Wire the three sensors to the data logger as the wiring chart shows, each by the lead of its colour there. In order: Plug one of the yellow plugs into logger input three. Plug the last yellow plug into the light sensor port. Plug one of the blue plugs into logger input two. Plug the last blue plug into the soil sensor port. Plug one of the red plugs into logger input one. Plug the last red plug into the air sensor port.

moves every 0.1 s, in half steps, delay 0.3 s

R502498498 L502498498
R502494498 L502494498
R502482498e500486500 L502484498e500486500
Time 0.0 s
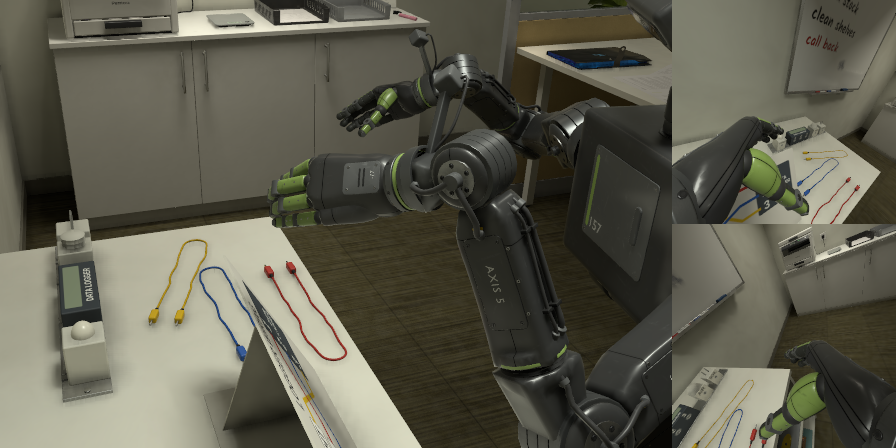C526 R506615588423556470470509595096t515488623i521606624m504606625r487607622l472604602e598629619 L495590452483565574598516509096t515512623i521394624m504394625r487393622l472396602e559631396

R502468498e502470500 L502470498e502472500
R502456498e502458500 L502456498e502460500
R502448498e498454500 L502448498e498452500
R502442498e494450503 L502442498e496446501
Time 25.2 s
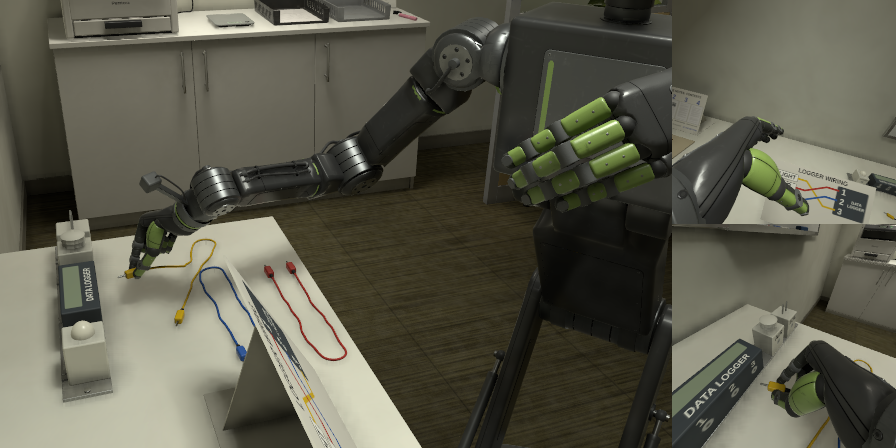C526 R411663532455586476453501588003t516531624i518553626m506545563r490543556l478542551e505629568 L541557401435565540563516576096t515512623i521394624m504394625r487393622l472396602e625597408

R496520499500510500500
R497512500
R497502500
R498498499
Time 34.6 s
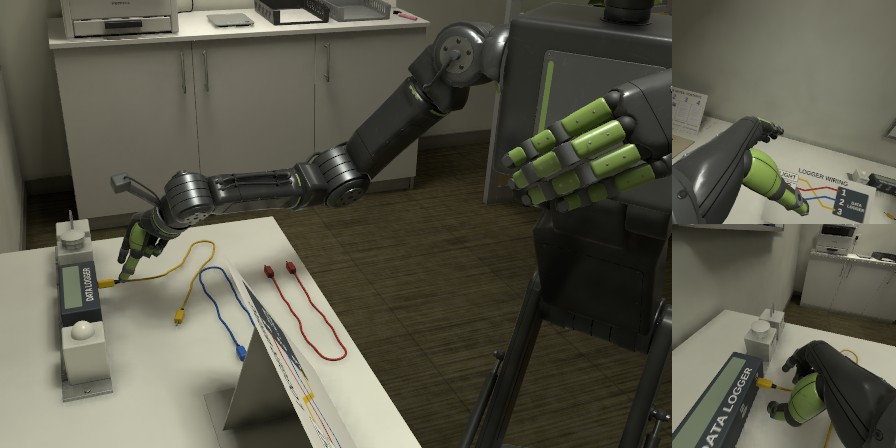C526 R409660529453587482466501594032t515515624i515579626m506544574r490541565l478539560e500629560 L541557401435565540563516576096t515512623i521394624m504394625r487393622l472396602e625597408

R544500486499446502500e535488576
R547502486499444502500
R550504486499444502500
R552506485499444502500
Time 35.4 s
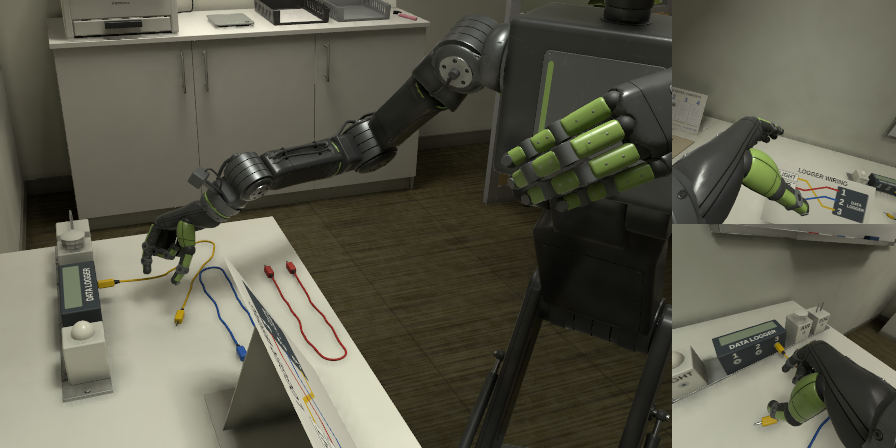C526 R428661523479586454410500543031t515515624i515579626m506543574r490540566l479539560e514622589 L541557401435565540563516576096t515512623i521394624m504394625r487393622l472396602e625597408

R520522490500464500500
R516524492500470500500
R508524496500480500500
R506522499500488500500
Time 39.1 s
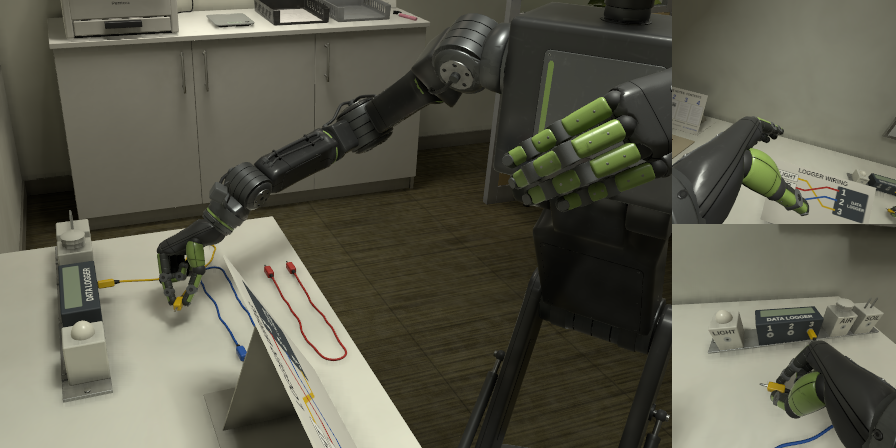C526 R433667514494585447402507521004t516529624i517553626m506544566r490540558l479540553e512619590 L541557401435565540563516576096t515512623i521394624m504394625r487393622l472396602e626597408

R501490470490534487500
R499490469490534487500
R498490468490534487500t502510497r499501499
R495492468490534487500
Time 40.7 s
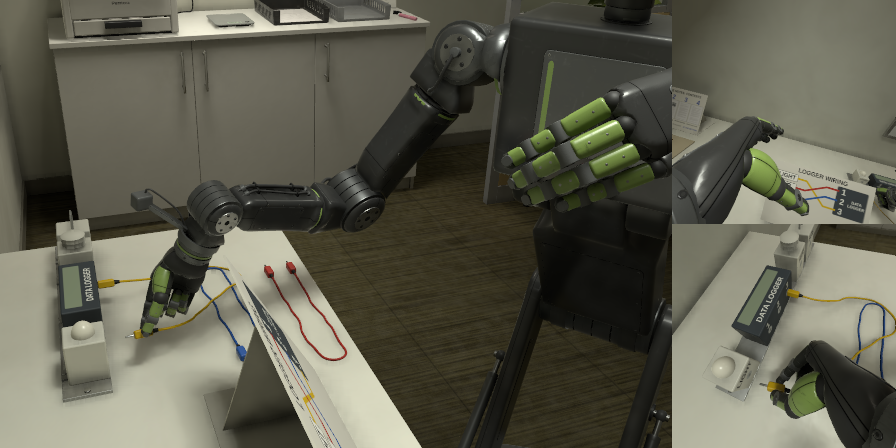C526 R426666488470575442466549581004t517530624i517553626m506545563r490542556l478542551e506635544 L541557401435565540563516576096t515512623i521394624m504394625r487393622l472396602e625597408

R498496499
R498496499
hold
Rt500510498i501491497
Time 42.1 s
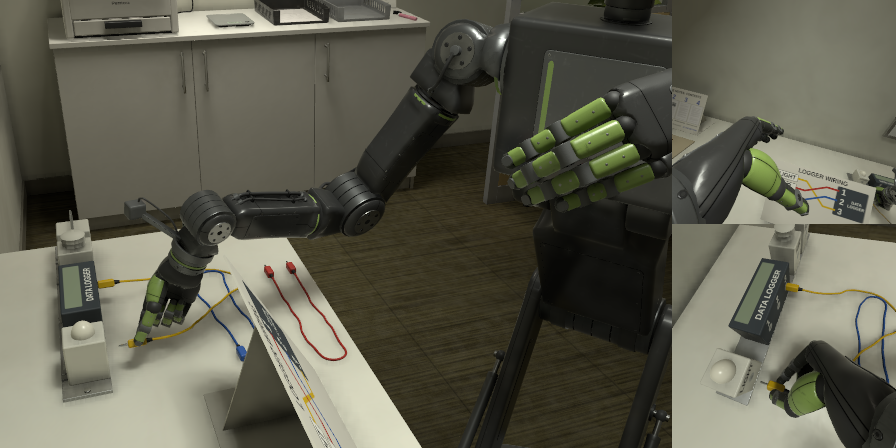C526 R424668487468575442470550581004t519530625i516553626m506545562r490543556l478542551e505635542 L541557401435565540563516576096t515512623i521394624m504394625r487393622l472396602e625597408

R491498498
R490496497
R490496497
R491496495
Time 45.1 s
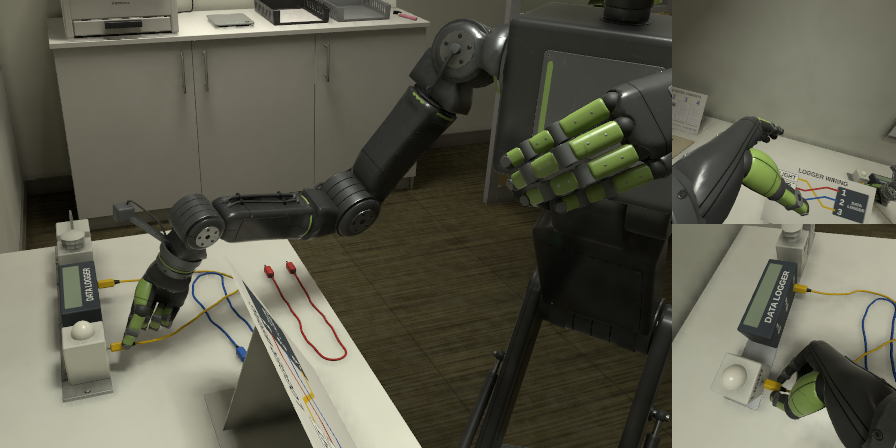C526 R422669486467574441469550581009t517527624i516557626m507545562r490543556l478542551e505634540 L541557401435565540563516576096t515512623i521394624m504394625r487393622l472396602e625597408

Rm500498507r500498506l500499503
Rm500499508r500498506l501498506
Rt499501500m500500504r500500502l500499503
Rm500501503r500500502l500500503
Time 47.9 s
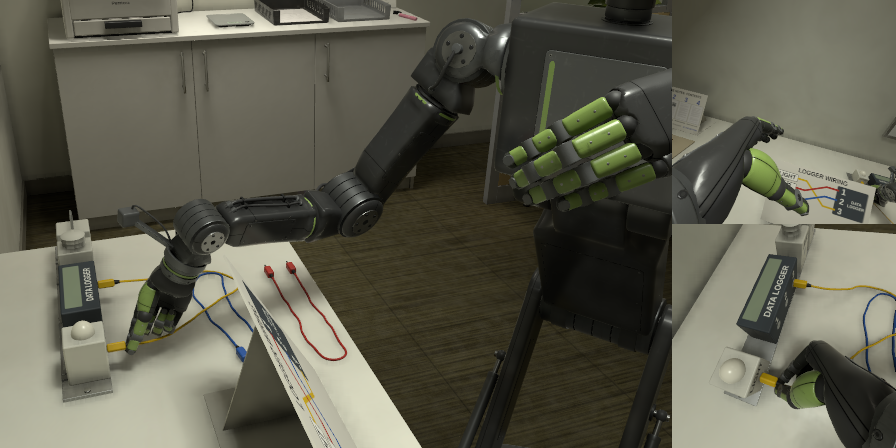C526 R422670484466573441469551580000t514540624i516552626m507544564r490542556l478541552e504634539 L541557401435565540563516576096t515512623i521394624m504394625r487393622l472396602e625597408

hold
R480486490
R483488492498500503500
R485488493
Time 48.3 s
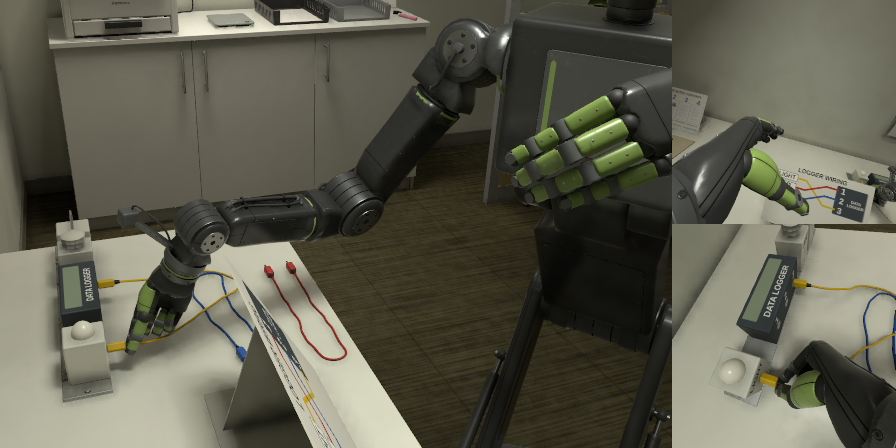C526 R421670484466573441469551580000t514541624i516552626m507545563r490542556l478541551e504634539 L542557401435565540563516576096t515512623i521394624m504394625r487393622l472396602e625597408

hold
hold
hold
R494492495500500503500t503518493i504479491m500500501r499501501l500501500
R502494501502500501500t502501498i501497498m500499505r500498502l501499503
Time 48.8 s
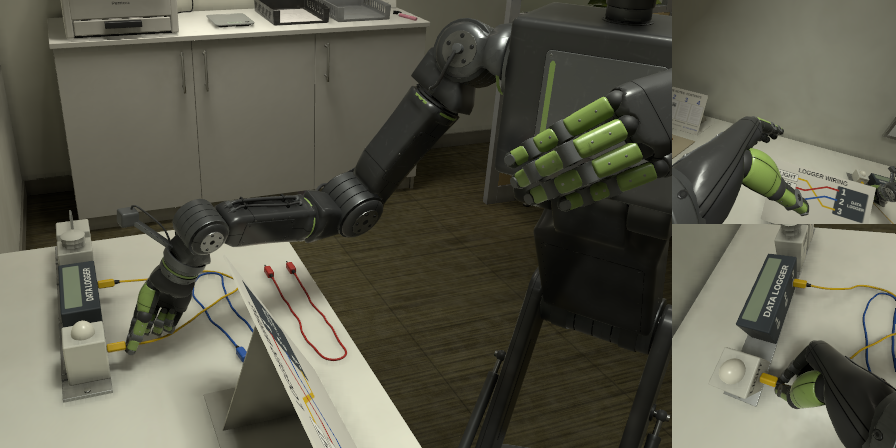C526 R421670484466573441469551581000t514541624i516552626m507545563r490542556l478541551e504634539 L542557401435565540563516576096t515512623i521394624m504394625r487393622l472396602e625597408

R503492502t501482500i499519500m500499509r500499505l501498507
R505486504t501476500i499526500m499501507r500498508l500499505
R507472508t501476500i499528499m500500503l500499503
R510464510t500488500i499513499m500500502r500500504l500500502
R511458511502494501500t500497500i500503500m500499503r500500502
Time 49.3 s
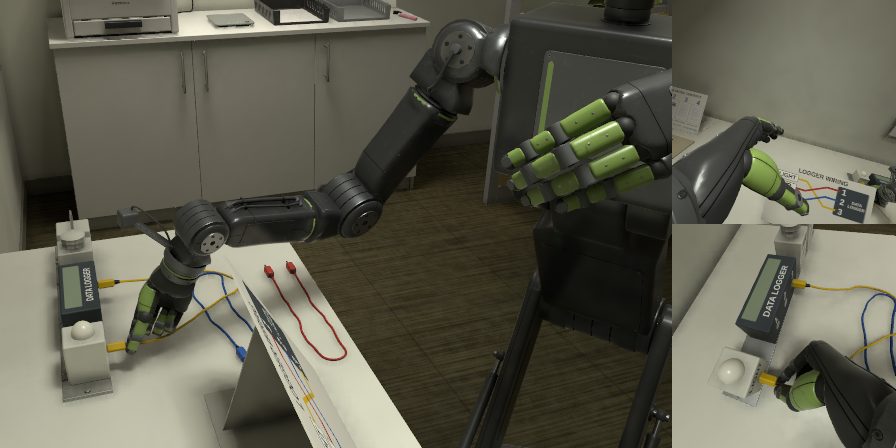C526 R422670484466574442469550581006t515532624i516561626m507544570r490541560l479539556e504634540 L541557400435565540563516576096t515512623i521394624m504394625r487393622l472396602e625597408

R516460512503486502500l500500502
R521468512505474504500i500498500r500500501e496496540
R527476511507464508500l501500501e500496551
R533484510507456511500e507498559
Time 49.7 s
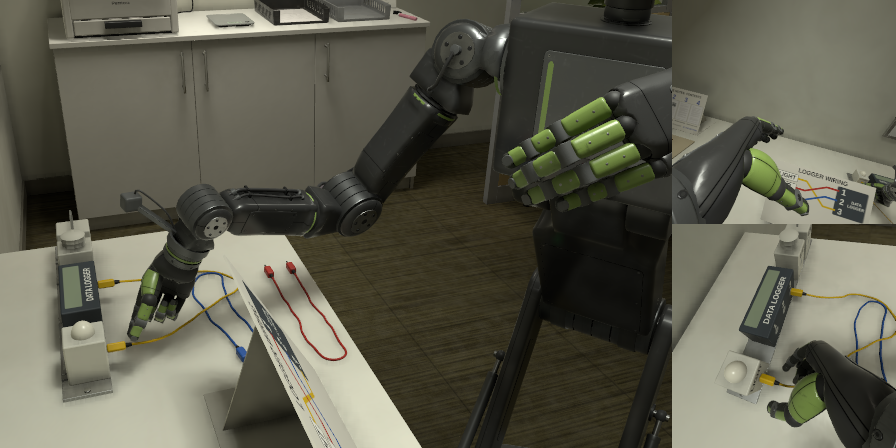C526 R423663486467574441466549580032t515515624i515580625m506544573r490540566l478539558e504634543 L541557401435565540563516576096t515512623i521394624m504394625r487393622l472396602e625597408

R538490510509452512500e511496564
R543494511510448513500
R544496509510446516500
R547500509509446517500
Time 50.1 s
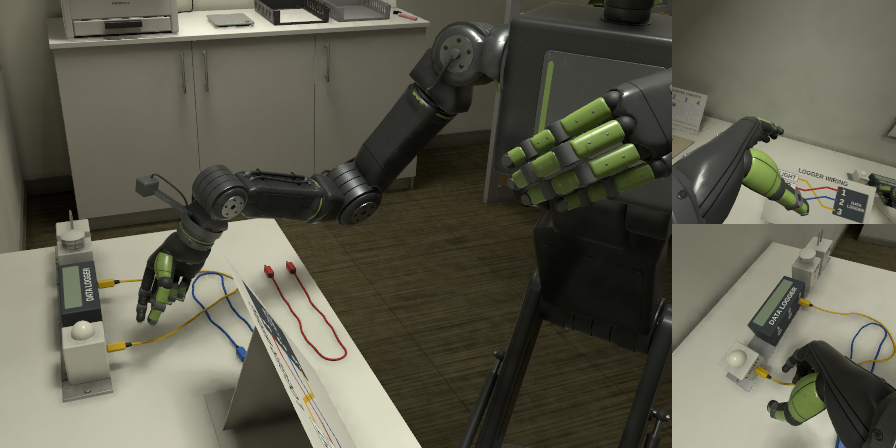C526 R430659489480575437443543570030t515515624i515578625m506544574r490540566l479539560e506633556 L541557401435565540563516576096t515512623i521394624m504394625r487393622l472396602e625597408

R548500510508446516500
R550500511508446516500e512472573
R551502510508446516500e508466570
R551504510506446518500
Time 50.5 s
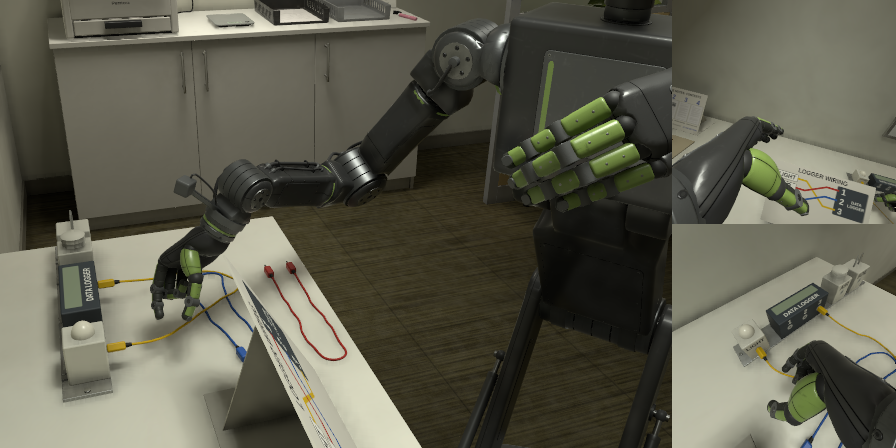C526 R440659491496579438415530544030t515515624i515578625m506544574r490540566l479539560e509631571 L541557401435565540563516576096t515512623i521394624m504394625r487393622l472396602e625597408

R549504508505446517500
R548506507505446517500
R546510503505446517500
R539514502503450515500
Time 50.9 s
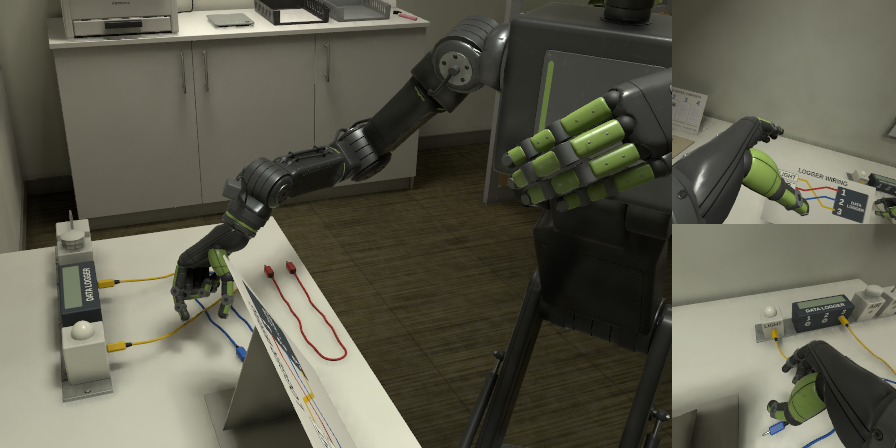C526 R451660493510582444402516507030t515515624i515578625m506544574r490540566l479539560e511623585 L541557401435565540563516576096t515512623i521394624m504394625r487393622l472396602e625597408

R534516502501456511500e478450528
R529522502500462510500e475454519
R522526502499468507500
R514526501499478504500
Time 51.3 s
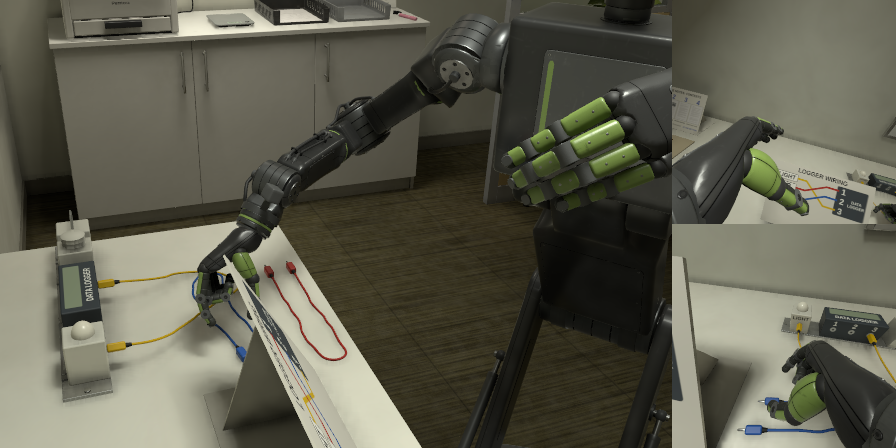C526 R460663494520586453405505469030t515515624i515578625m506544574r490540566l479539560e508613593 L541557401435565540563516576096t515512623i521394624m504394625r487393622l472396602e625597408

R507520501499488504500
R504512501500494503500
hold
R502498501
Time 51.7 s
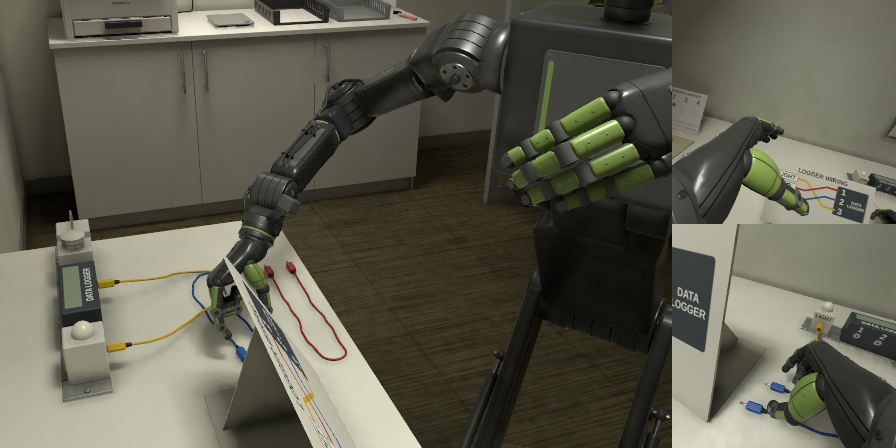C526 R464669495526587457413501450030t515515624i515578625m506544574r490540566l479539560e504607594 L541557401435565540563516576096t515512623i521394624m504394625r487393622l472396602e625597408

hold
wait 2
R494508495499502502500t500505500i500495500
R486516492499504502500
R488522493499504502500t500505500i500496500
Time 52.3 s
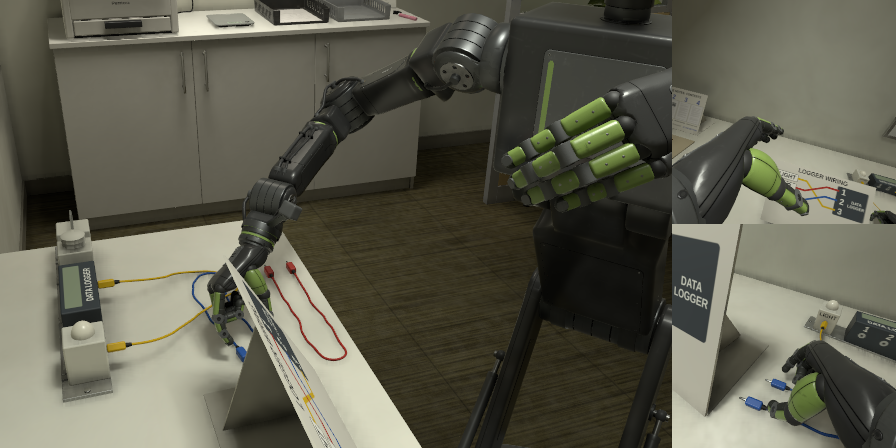C526 R464670495526587458414500449030t515515624i515578625m506544574r490540566l479539560e504607594 L541557401435565540563516576096t515512623i521394624m504394625r487393622l472396602e625597408

R492524497500504500500t500504500i500496500
R497522500t500504500i500496500
R500514500t500504500i500496500
R502506501t500504500i500496500
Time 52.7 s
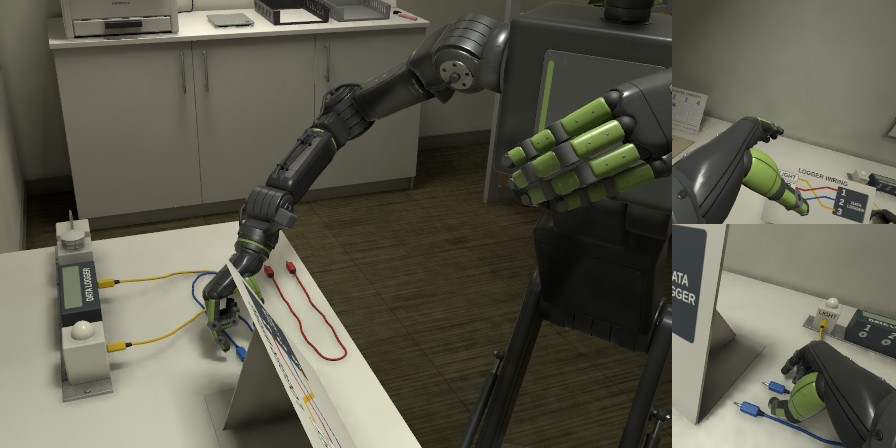C526 R462675493524587456413500451023t515521624i515573625m506544574r490540566l479539560e504611591 L541557401435565540563516576096t515512623i521394624m504394625r487393622l472396602e625597408

Rt499505500i500496500
Rt499505500i500496500
R503504500t498505500i499496500
Rt498506499i500496500
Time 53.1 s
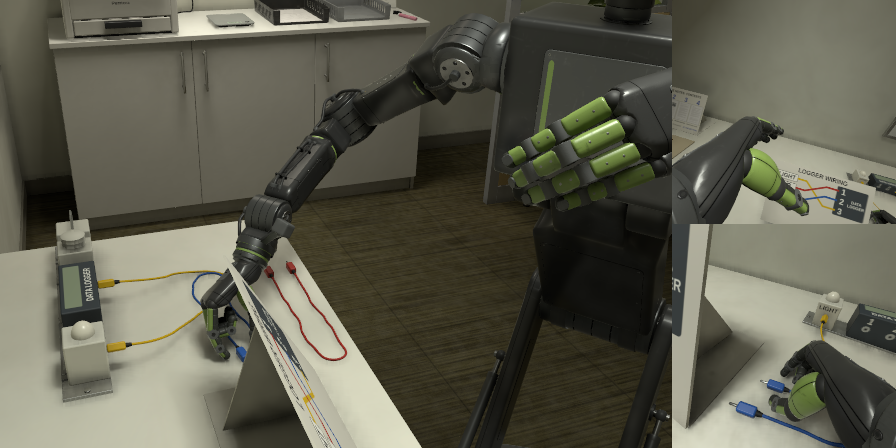C526 R461677493524587456413500451017t517524625i515568625m506544574r490540566l479539560e504612590 L541557401435565540563516576096t515512623i521394624m504394625r487393622l472396602e625597408

Rt498507499i500496500
Ri500495500
Rt498505500i500495500
Rt498504500i500495500
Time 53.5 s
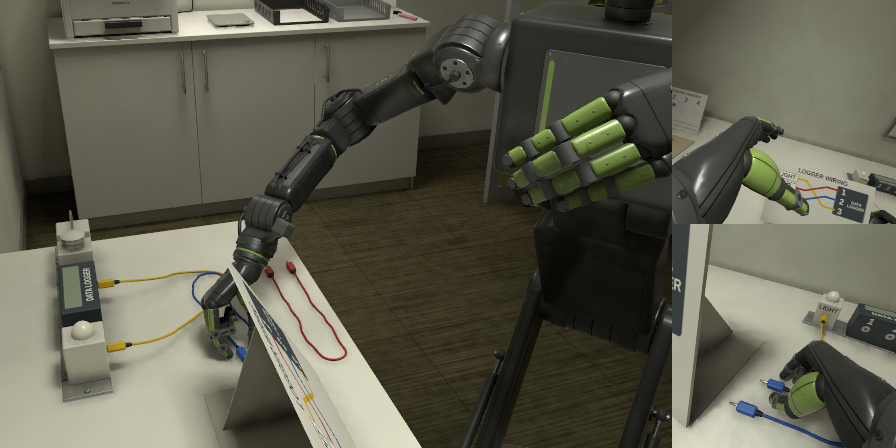C526 R461677493524587456413500451011t517527625i515564625m506544574r490540566l479539560e504612590 L541557401435565540563516576096t515512623i521394624m504394625r487393622l472396602e625597408

Rt499504500i501494500
Rt499505500i501494500
Rt499504499i501495499
R504502501t500512496i502488495m500500498r500500498l500500498
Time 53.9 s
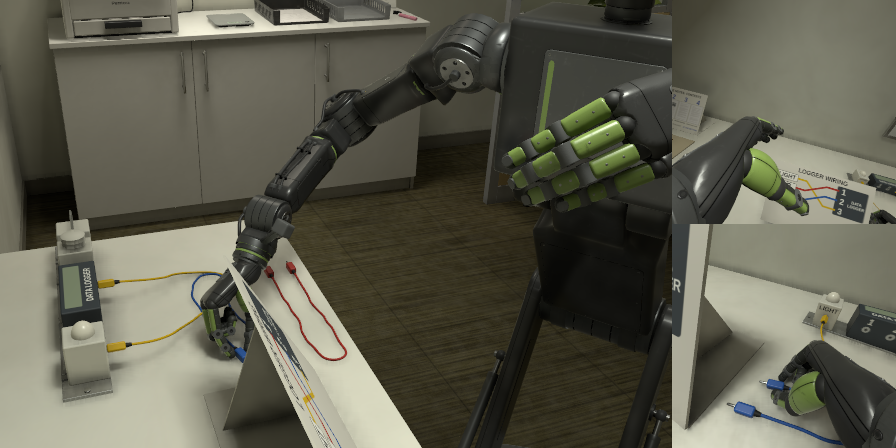C526 R461677493524587456413500451004t517532625i516559626m506544574r490540566l479539560e504612590 L541557401435565540563516576096t515512623i521394624m504394625r487393622l472396602e625597408

R502488501500502500500t500520492i503482491m500500497r500500497
R499470502499506502500t501522491i504480491m500500497r500500497l501500497
R496460505499514502500t501518493i503484493m500500497r500500497
R495462509499520502500t500511496i502489496m500500497r500500497l501500498
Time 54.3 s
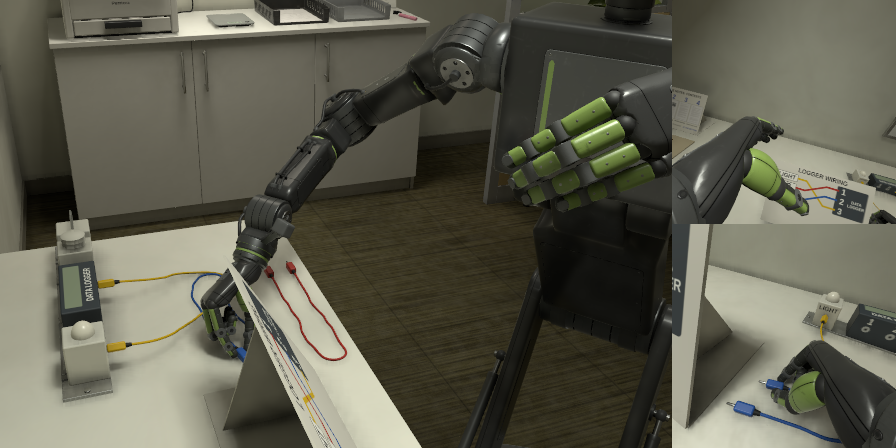C526 R461677493524587456413500451002t517533625i516556625m506544573r490540565l479539558e505612591 L541557401435565540563516576096t515512623i521394624m504394625r487393622l472396602e625597408

R492468514499524502500t500508498i502491497m500500497r500500497l500500498
R488476516499530502500m500500497r500500497l500500498
R484482518500534500500i501491497m500500497r500500497l500500498
R480486520500536500500t501511497i501490497m500500497r500501497l500501498
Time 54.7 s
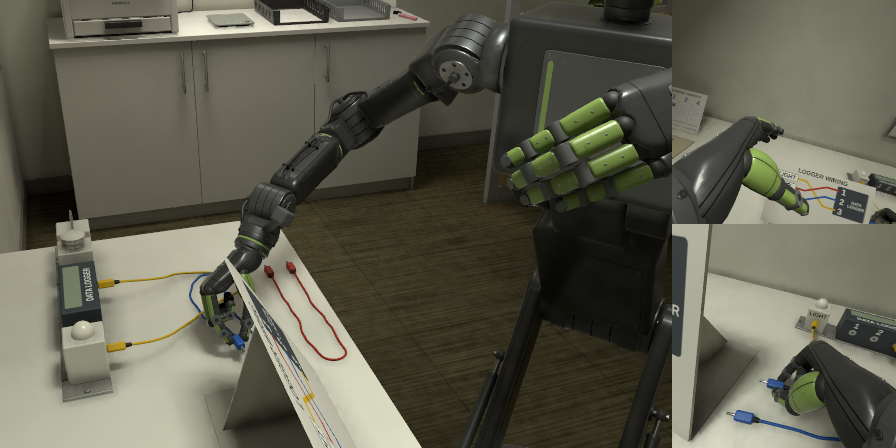C526 R459670494518586453408499462001t516534624i516557625m506544569r490540562l479539556e511616592 L541557401435565540563516576096t515512623i521394624m504394625r487393622l472396602e625597408

R480488520499538502500t501510497i501492497m500500497l500501498
R480490520499538502500m500500497
R477492520499538502500t501512496i502489496m500501498r499501499l500501499
R475494519499536502500t500509497i501491497l500501499
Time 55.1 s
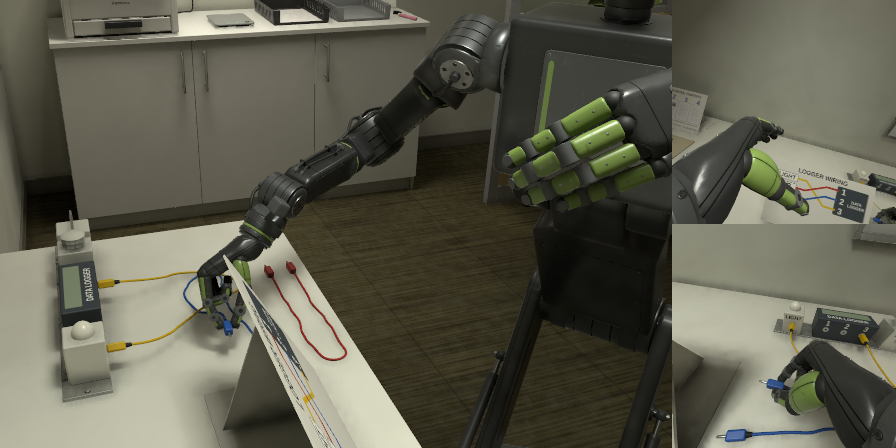C526 R454666498505586450401498487002t516534624i516557626m506544565r491540558l479540553e521626588 L541557401435565540563516576096t515512623i521394624m504394625r487393622l472396602e625597408

R474492517500536500500r500501499e514530463
R472492519500538500500r500501499l500501499e508526461
R470492519498538499500r500502499
R467492520498536499500
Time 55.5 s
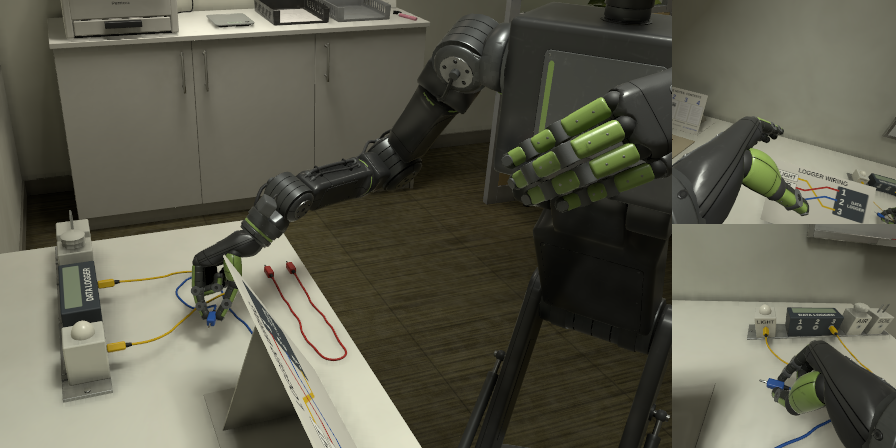C526 R448665502490586450401498515002t516534624i516557625m506545563r490541557l478541551e526634581 L541557401435565540563516576096t515512623i521394624m504394625r487393622l472396602e625597408

R463490522500536500500
R461492523500538500500
R460492522500538500500
R460492522500538500500
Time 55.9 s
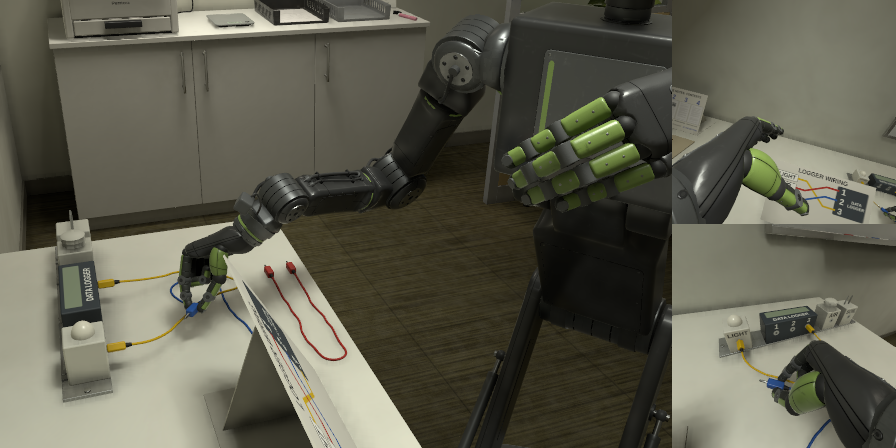C526 R440664507478586453409499542002t516534624i516557625m506545563r490543556l478542551e527639571 L541557401435565540563516576096t515512623i521394624m504394625r487393622l472396602e625597408

R459494523501538498500
R457496525501536498500e467500454
R455498525500536500500e465496457
R456500524500536500500e465492454
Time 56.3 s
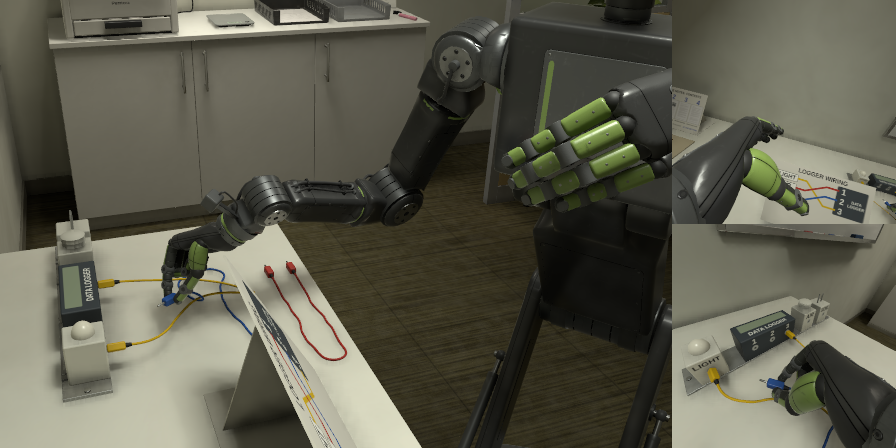C526 R431663512466586461425499566002t516534624i516557625m506545563r490543556l478542551e523641560 L541557401435565540563516576096t515512623i521394624m504394625r487393622l472396602e625597408

R461504523501536498500
R467506520501532498500
R473510515500526500500
R479514511500522500500
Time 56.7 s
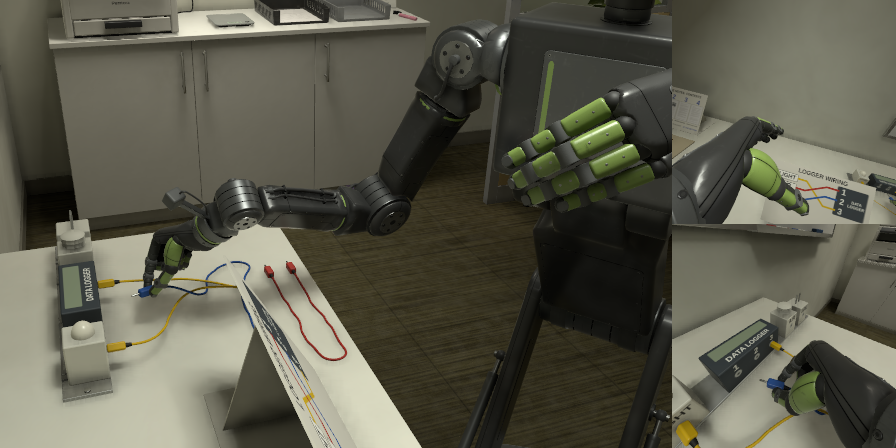C526 R420663517457586472445500584002t516534624i516557625m506545563r490543556l478542551e516640550 L541557401435565540563516576096t515512623i521394624m504394625r487393622l472396602e625597408

R484516508500516500500
R490514503500510500500
R496508499500506500500
R497500500
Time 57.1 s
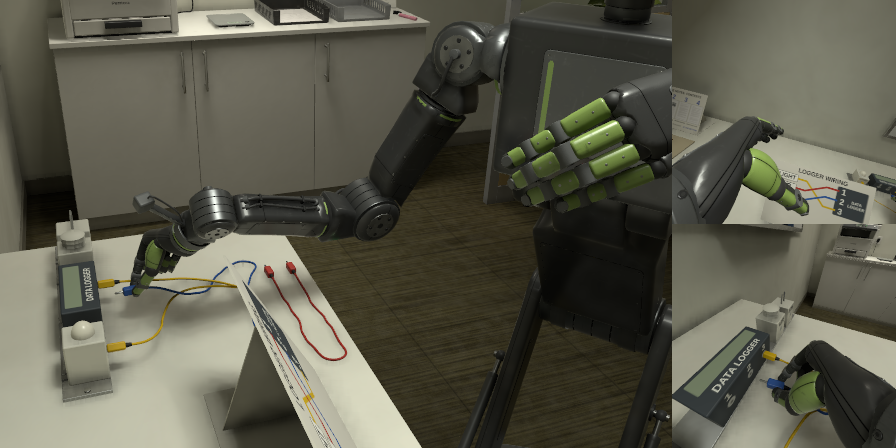C526 R414666520454587481462500593002t516534624i516557625m506545563r490543556l478542551e511638544 L541557401435565540563516576096t515512623i521394624m504394625r487393622l472396602e625597408

hold
R500496500t501509498
hold
R500496500
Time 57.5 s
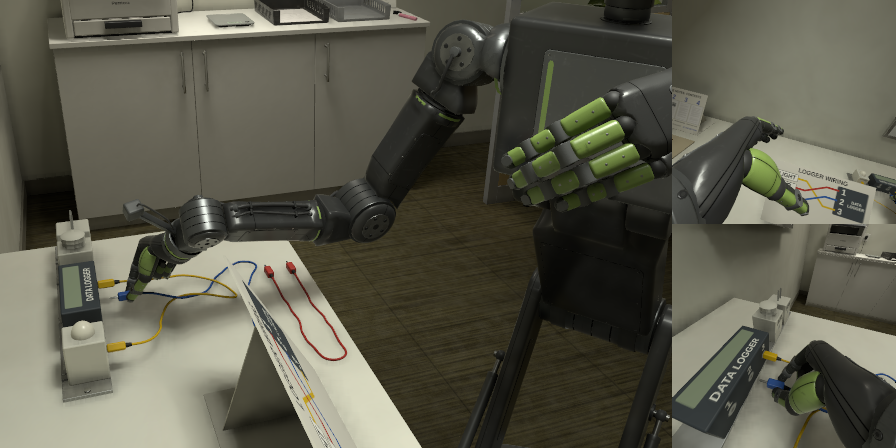C526 R412668520453587483466500594002t516534624i516557625m506545563r490543556l478542551e510638542 L541557401435565540563516576096t515512623i521394624m504394625r487393622l472396602e625597408

hold
hold
hold
hold
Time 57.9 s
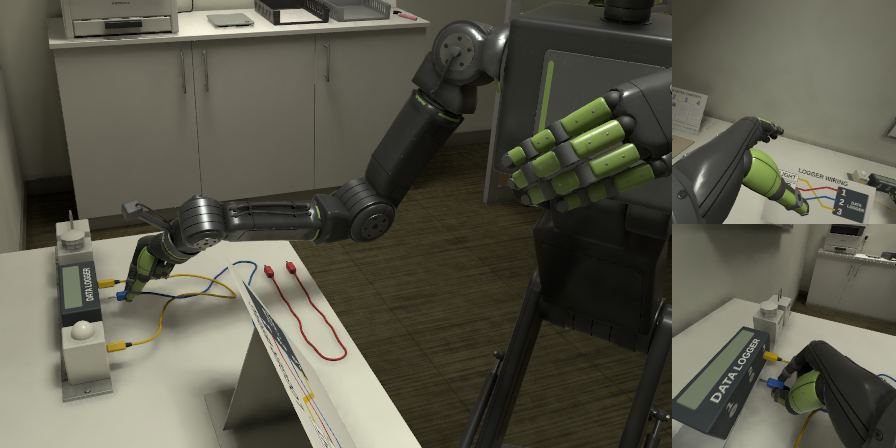C526 R412668520453587483465500594002t517534624i516557625m506545563r490543556l478542551e510637542 L541557401435565540563516576096t515512623i521394624m504394625r487393622l472396602e625597408

R500496497
R498496496501502496500
R498496496501504496500
R497496498502504497500
R495496496501502498500
R492496497
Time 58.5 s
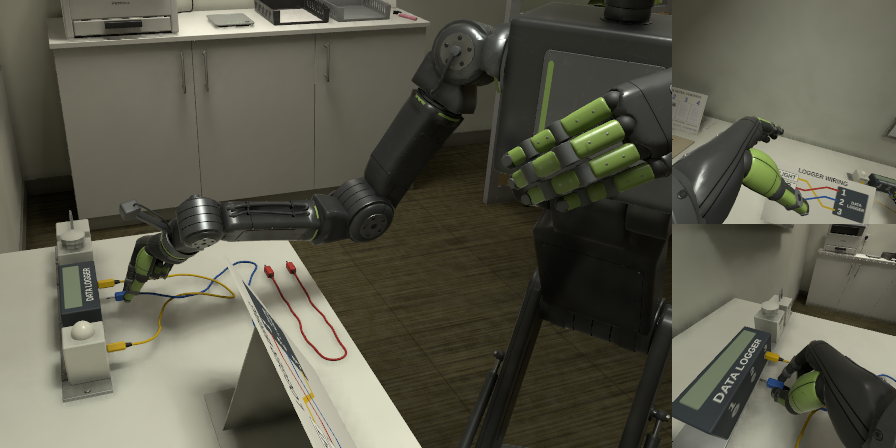C526 R412668520455588483466500594002t517534624i516557625m506545563r490543556l478542551e508637540 L541557401435565540563516576096t515512623i521394624m504394625r487393622l472396602e625597408

R490496497
R488496496
R492496497
hold
